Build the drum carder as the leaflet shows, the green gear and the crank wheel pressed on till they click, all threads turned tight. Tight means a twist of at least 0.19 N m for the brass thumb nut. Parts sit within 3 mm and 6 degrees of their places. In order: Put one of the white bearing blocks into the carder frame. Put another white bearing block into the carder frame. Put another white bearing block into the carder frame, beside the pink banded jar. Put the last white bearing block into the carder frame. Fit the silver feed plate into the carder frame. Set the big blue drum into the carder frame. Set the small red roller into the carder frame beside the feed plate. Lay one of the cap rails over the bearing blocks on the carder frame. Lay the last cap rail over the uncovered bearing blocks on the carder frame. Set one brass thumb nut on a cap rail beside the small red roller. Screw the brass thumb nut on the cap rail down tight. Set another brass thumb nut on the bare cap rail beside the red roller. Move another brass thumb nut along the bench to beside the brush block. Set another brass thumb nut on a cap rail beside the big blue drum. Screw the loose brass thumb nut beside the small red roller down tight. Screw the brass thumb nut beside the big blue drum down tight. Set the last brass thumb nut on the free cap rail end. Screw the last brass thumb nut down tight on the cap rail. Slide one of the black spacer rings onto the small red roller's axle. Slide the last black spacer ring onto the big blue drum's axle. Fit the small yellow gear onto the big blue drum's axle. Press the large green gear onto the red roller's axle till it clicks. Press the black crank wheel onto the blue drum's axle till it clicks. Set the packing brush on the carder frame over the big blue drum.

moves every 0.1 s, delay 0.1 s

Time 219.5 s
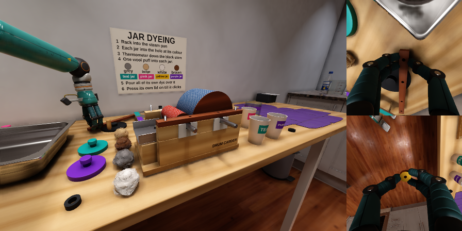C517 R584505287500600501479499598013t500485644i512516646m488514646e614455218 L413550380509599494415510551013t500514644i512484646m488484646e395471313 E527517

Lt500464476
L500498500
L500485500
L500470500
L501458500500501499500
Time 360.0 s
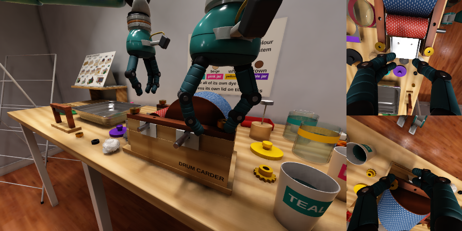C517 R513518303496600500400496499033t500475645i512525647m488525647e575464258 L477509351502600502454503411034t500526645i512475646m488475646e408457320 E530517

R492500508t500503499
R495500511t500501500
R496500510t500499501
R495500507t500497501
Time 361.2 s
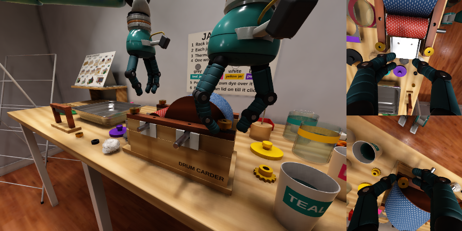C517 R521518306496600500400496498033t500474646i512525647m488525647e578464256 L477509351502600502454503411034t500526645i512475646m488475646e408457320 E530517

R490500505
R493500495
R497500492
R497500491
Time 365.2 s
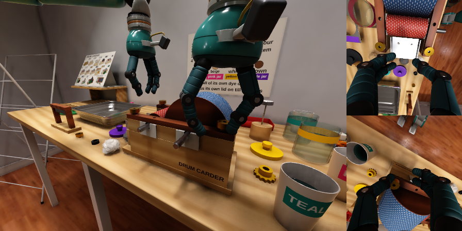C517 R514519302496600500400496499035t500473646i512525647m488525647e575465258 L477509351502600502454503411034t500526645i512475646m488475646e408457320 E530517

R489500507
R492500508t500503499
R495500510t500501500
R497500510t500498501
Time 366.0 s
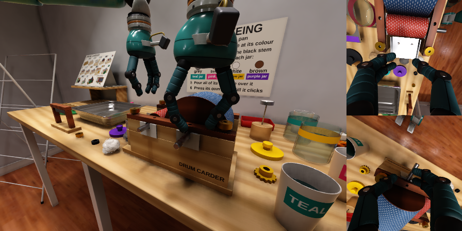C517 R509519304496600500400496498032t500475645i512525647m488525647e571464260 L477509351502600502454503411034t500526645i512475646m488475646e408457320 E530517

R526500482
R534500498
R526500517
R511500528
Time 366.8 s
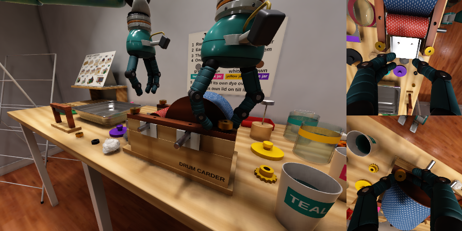C517 R518519307496600500400496498036t500471646i512525647m488525647e576465257 L477509351502600502454503411034t500526645i512475646m488475646e408457320 E530517

R497500492
R496500492t500504499
R494500492t500505499
R492500493
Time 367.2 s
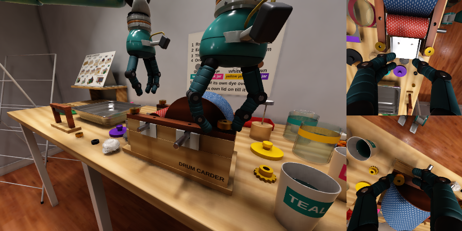C517 R517519304496600500400496498037t500470646i512525647m488525647e577465257 L477509351502600502454503411034t500526645i512475646m488475646e408457320 E530517

R490500495t500506499
R489500497t500507498
R488500500t500508498
R488500503
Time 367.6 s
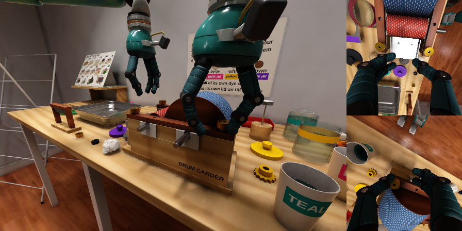C517 R513519303496600500400496499034t500474645i512525647m488525647e575465258 L477509351502600502454503411034t500526645i512475646m488475646e408457320 E530517

R489500506t500508498
R492500508t500503499
R495500511
R497500510t500498501
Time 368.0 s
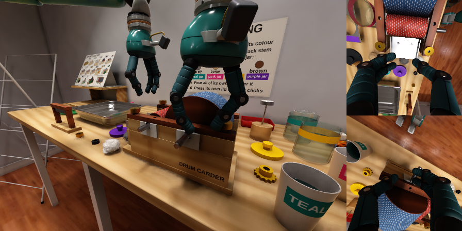C517 R510519305496600500400496498029t500479644i512525647m488525647e572465260 L477509351502600502454503411034t500526645i512475646m488475646e408457320 E530517

R495500506t500497501
R493500500t500496502
R500500486t500496501e509497496
R511500475e523497490
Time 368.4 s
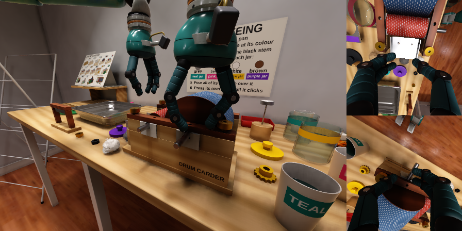C517 R509518304496600500400496498032t500476645i512525647m488525647e571464260 L477509351502600502454503411034t500526645i512475646m488475646e408457320 E530517

R526500482e529500486
R534500498e524502487
R526500517e508501495
R511500528
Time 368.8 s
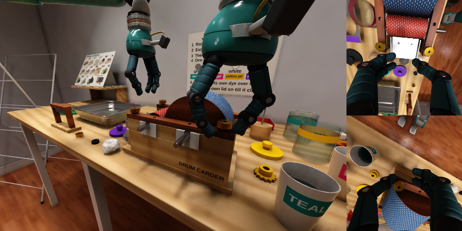C517 R520518303496600500400496498034t500474645i512525647m488525647e580464255 L477509351502600502454503411034t500526645i512475646m488475646e408457320 E530517

R496500519
R490500505
R493500496
R497500493
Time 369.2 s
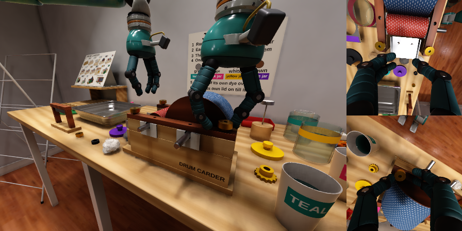C517 R518518307496600500400496498036t500471646i512525647m488525647e576464257 L477509351502600502454503411034t500526645i512475646m488475646e408457320 E530517

R497500491
R495500491t500504499
R493500492
R492500494t500506499
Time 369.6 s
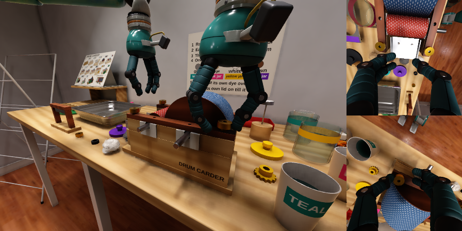C517 R517518304497600500400497498037t500470646i512525647m488525647e577464257 L477509351502600502454503411034t500526645i512475646m488475646e408457320 E530517

R491500495
R489500497t500507499
R488500500t500508499
R488500503t500508498
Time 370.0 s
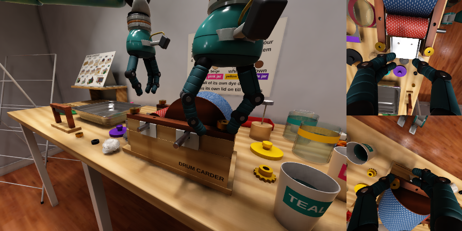C517 R514519302497600500400497499036t500472646i512525647m488525647e575465258 L477509351502600502454503411034t500526645i512475646m488475646e408457320 E530517

R489500506t500508498
R492500508t500503499
R495500511
R497500510t500498501
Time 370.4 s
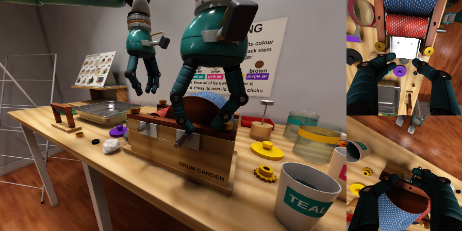C517 R510518305496600500400496498028t500479644i512525647m488525647e572465260 L477509351502600502454503411034t500526645i512475646m488475646e408457320 E530517

R495500506t500497501
R493500500t500496501
R500500486t500496501
R511500475
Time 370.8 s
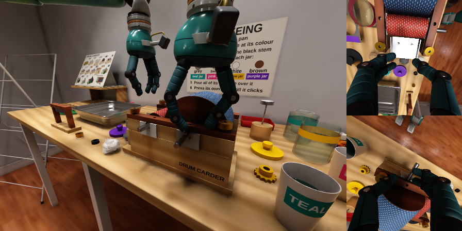C517 R509518304496600500400496498032t500476645i512525647m488525647e571465260 L477509351502600502454503411034t500526645i512475646m488475646e408457320 E530517

R526500482e528499486
R534500498e525498487
R525501517e509500495
R512501528
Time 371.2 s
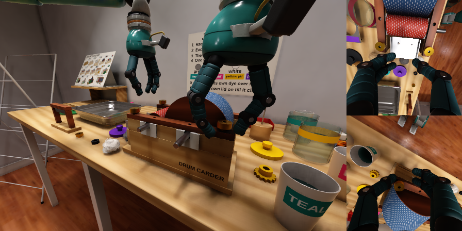C517 R520519305496600500400496498033t500474646i512525647m488525647e580464255 L477509351501600502454503411034t500526645i512475646m488475646e408457320 E530517

R503499521
hold
hold
R500500500
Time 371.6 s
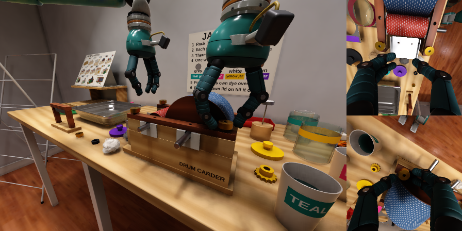C517 R521518308496600500400496498033t500474646i512525647m488525647e578464257 L477509351502600502454503411034t500526645i512475646m488475646e408457320 E530517

R499500500
R494500499
R489500497
R492500495
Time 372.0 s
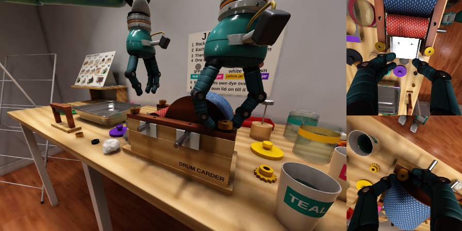C517 R519518307496600500400496498036t500472646i512525647m488525647e576464257 L477509351502600502454503411034t500526645i512475646m488475646e408457320 E530517

R496500493
R497501492t500503499
R496500492t500504499
R494500492t500505499
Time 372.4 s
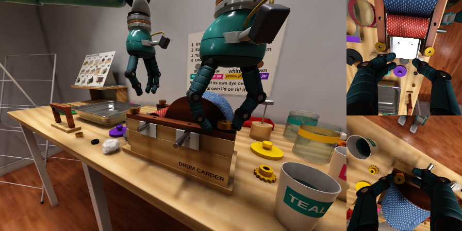C517 R518518305496600500400496498037t500470646i512525647m488525647e577464257 L477509351502600502454502411034t500526645i512475646m488475646e408457320 E530517

R493500493t500506499
R491500495t500507498
R490500498
R489500500t500508498
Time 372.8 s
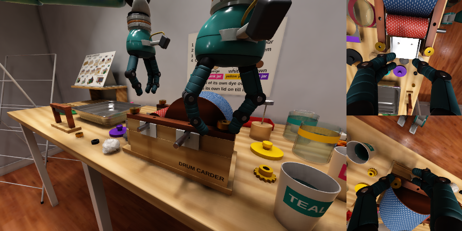C517 R515519303497600500400497499036t500471646i512525647m488525647e576465257 L477509351502600502454503411034t500526645i512475646m488475646e408457320 E530517

R488500503
R489500506
R492500508
R495500510t500501500
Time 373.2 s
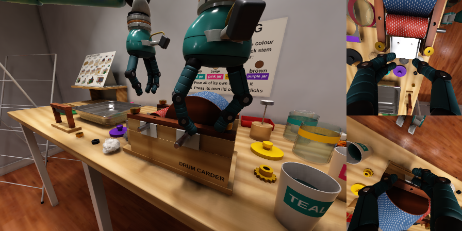C517 R511519304496600500400496499029t500478644i512525647m488525647e573465259 L477509351502600502454503411034t500526645i512475646m488475646e408457320 E530517

R497500510t500498501
R495500506t500497501
R493500499t500496501
R500500486t500496501
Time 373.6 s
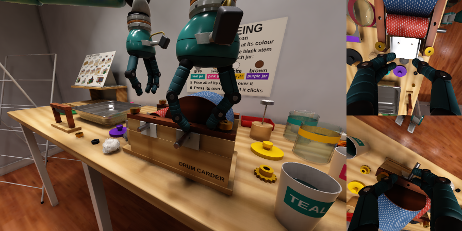C517 R508519306496600500400496498031t500477645i512525647m488525647e570465260 L477509351502600502454503411034t500526645i512475646m488475646e408457320 E530517

R512500476
R526500483e528499486
R534500499e525498486
R525500517
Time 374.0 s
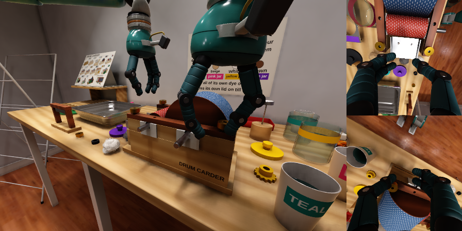C517 R519518302496600500400496498034t500474646i512525647m488525647e580464255 L477509351502600502454503411034t500526645i512475646m488475646e408457320 E530517

R511500527
R497500519
R490500505
R492500496
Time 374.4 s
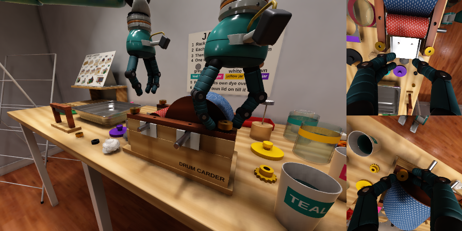C517 R519519308496600500400496498035t500473646i512525647m488525647e576465257 L477509351502600502454502411034t500526645i512475646m488475646e408457320 E530517

R497500493
R497500492t500503499
R495500492t500504499
R494500492t500505499
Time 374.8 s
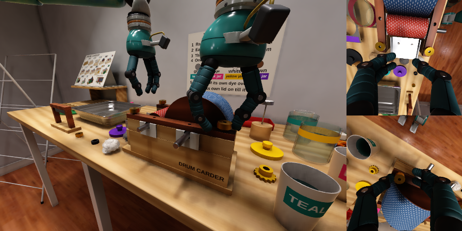C517 R518519305496600500400496498038t500470646i512525647m488525647e577465257 L477509351502600502454502411034t500526645i512475646m488475646e408457320 E530517

R493500493t500506499
R491500495t500507499
R489500497t500507498
R488500500t500508498
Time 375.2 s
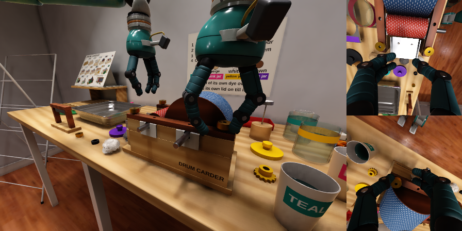C517 R515519303497600500400497498037t500470646i512525647m488525647e576465257 L477509351502600502454503411034t500526645i512475646m488475646e408457320 E530517

R488500502
R489500506t500508498
R492500508t500504499
R495500510t500502500
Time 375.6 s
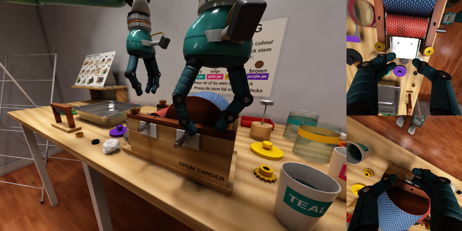C517 R511519305496600500400496498028t500479644i512525647m488525647e573465259 L477509351502600502454503411034t500526645i512475646m488475646e408457320 E530517

R496500510t500498501
R494500506t500497501
R493500499t500496501
R501500486t500496501
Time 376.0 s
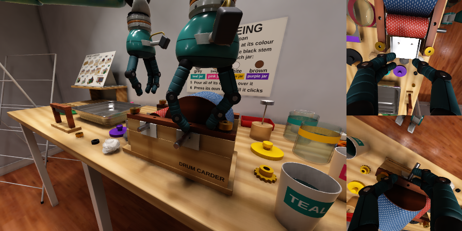C517 R508519306496600500400496498031t500477645i512525647m488525647e570465260 L477509351502600502454503411034t500526645i512475646m488475646e408457320 E530517

R512500476
R526500483e528498486
R533500499
R525500517
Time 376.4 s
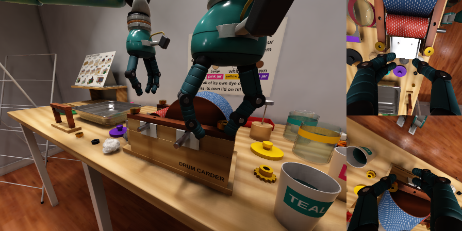C517 R519519301496600500400496498034t500474646i512525647m488525647e579464255 L477509351502600502454503411034t500526645i512475646m488475646e408457320 E530517

R511500527
R497500519
R490500505
R492500496
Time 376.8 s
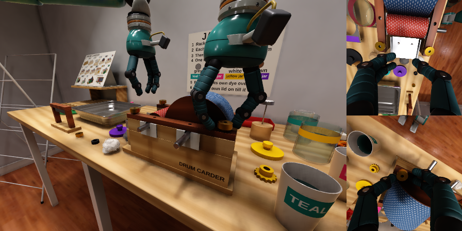C517 R519519308496600500400496498035t500473646i512525647m488525647e576465257 L477509351502600502454503411034t500526645i512475646m488475646e408457320 E530517

R497500493
R497500492t500503499
R496500492t500504499
R494500492t500505499
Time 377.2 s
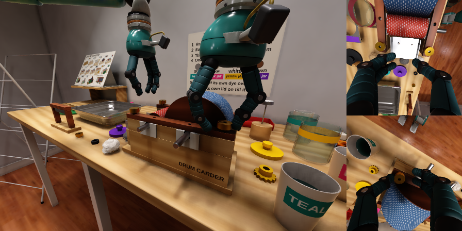C517 R518519305496600500400496498037t500470646i512525647m488525647e577465257 L477509351502600502454503411034t500526645i512475646m488475646e408457320 E530517

R492500493t500506499
R490500495t500507499
R489500497
R489500500t500508498
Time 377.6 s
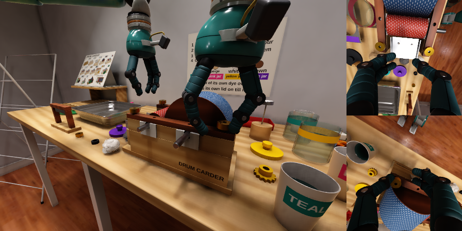C517 R515519303497600500400497499037t500470646i512525647m488525647e576465257 L477509351502600502454503411034t500526645i512475646m488475646e408457320 E530517

R488500503t500509498
R489500506
R492500508
R495500510t500502499
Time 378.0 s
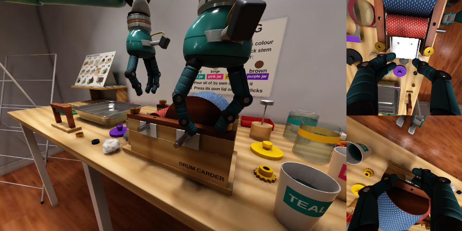C517 R511519305496600500400496499028t500480644i512525647m488525647e573465259 L477509351502600502454503411034t500526645i512475646m488475646e408457320 E530517

R496500510t500499500
R494500506t500497501
R493500499t500496501
R500500486t500496501
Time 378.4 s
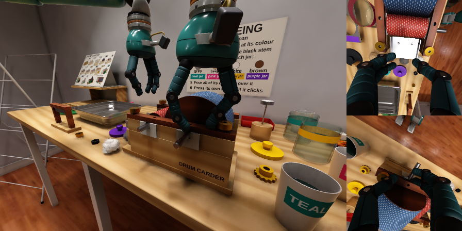C517 R508519306496600500400496498031t500477645i512525647m488525647e570465260 L477509351502600502454503411034t500526645i512475646m488475646e408457320 E530517

R512500476t500497501
R526500483e528498486
R534500499
R525500517t500499500
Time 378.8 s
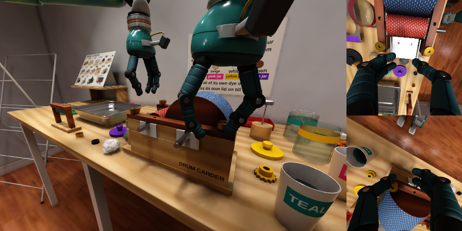C517 R518519301496600501400496498033t500474646i512525647m488525647e580464255 L477509351502600502454503411034t500526645i512475646m488475646e408457320 E530517

R512500527
R502500521
hold
hold
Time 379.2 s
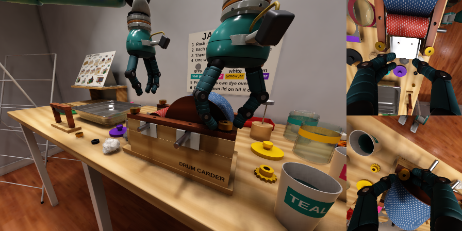C517 R521519308496600500400496498034t500474646i512525647m488525647e577465257 L477509351502600502454503411034t500526645i512475646m488475646e408457320 E530517

hold
R495500499
R489500497
R491499495
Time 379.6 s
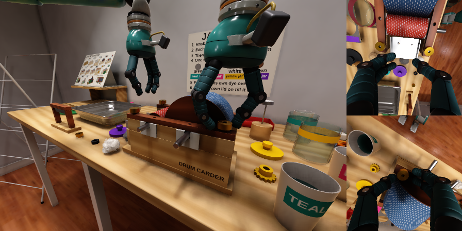C517 R519519308496600500400496498035t500473646i512525647m488525647e576465257 L477509351502600502454503411034t500526645i512475646m488475646e408457320 E530517

R496500493
R497500492
R496500492t500505499
R494500492
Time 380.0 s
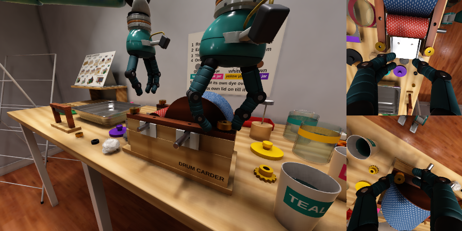C517 R518518305496600500400496498038t500470646i512525647m488525647e577465257 L477509351502600502454503411034t500526645i512475646m488475646e408457320 E530517

R493500493t500506499
R491500495t500507499
R490500497t500508499
R489500500t500508498
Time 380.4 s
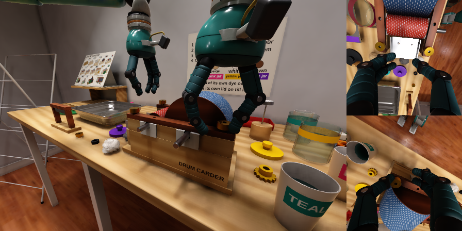C517 R515518303497600500400497499037t500471646i512525647m488525647e576465257 L477509351502600502454503411034t500526645i512475646m488475646e408457320 E530517

R488500503t500508498
R489500506
R492500509
R495500510
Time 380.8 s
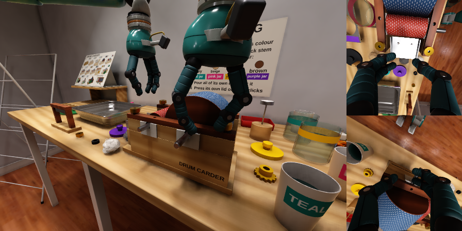C517 R511518305496600500400496498028t500479644i512525647m488525647e573465259 L477509351502600502454503411034t500526645i512475646m488475646e408457320 E530517

R497500509t500499501
R495500506t500496501
R493500499t500495501
R500500486
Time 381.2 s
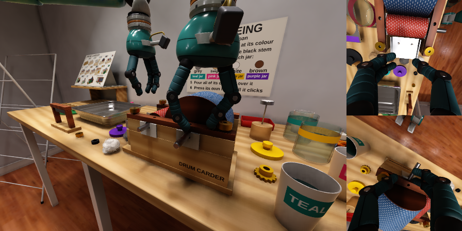C517 R509519306496600500400496498031t500476645i512525647m488525647e570465260 L477509351502600502454503411034t500526645i512475646m488475646e408457320 E530517

R511500476e522497490
R526500483
R534500498
R526500517
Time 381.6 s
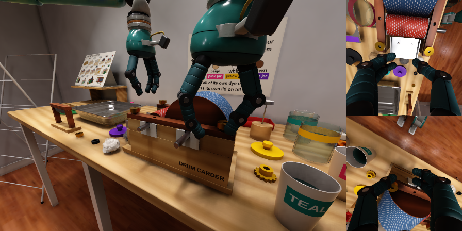C517 R519518301496600500400496498033t500474645i512525647m488525647e580464256 L477509351502600502454503411034t500526645i512475646m488475646e408457320 E530517

R512500528
R502500521
R500500508
hold
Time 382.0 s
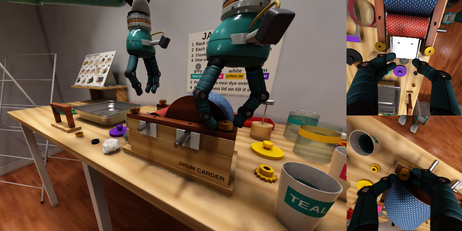C517 R521518308496600500400496498033t500474645i512525647m488525647e578465257 L477509351502600502454503411034t500526645i512475646m488475646e408457320 E530517

hold
R501501498t500502499i500497499m500498499
R502501496500497500500t500509498i500492498m500493498
R501501497500484500500t500503499i500497499m500497499
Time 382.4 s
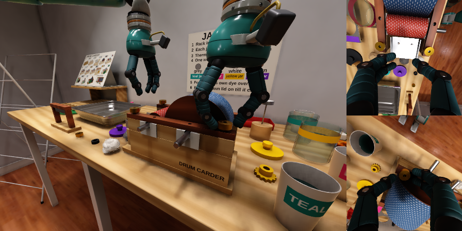C517 R521519307496600500400496497029t500477644i512522646m488523646e578465256 L477509351502600502454503411034t500526645i512475646m488475646e408457320 E530517

R500500499500472500500t500510497i500492498m500492498
R500500501500478500500t500496502i500503501m500502501
R500500501500491500500t500496502
R500500500
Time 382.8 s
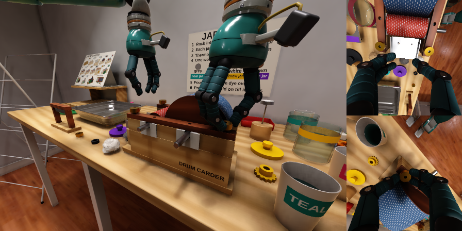C517 R521519307496600499405496469025t500479645i512520646m488520646e578466257 L477509351502600502454503411034t500526645i512475646m488475646e408457320 E530517

hold
Rt500504500i500496500m500497500
Rt500505500m500496500
Rt500505500i500495500
Rt500505500i500495500m500496500
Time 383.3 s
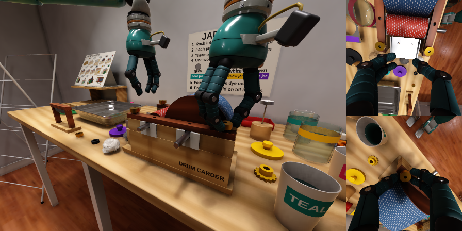C517 R521519307496600499405496469021t500481645i512518646m488519646e578466257 L477509351502600502454503411034t500526645i512475646m488475646e408457320 E530517

Rt500505500i500495500m500496500
Rt500505500i500495500m500496500
Rt500501500i500499500m500499500
Rt500515493i500489495m500490496
Rt500528484i500478489m500479490
Rt500537475i500470484m500471485
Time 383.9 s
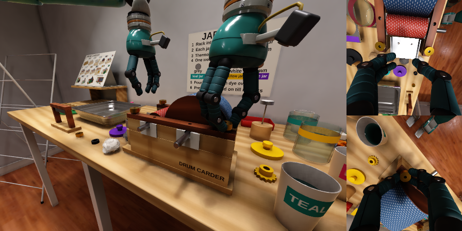C517 R522519307496600499405496469014t500484645i512516646m488516646e578466257 L477509351502600502454503411034t500526645i512475646m488475646e408457320 E530517

R500499500500503500500t500535477m500473486
R499499500500515500500e501496499
R499499499500528500500
R499499499500535500500m500473487
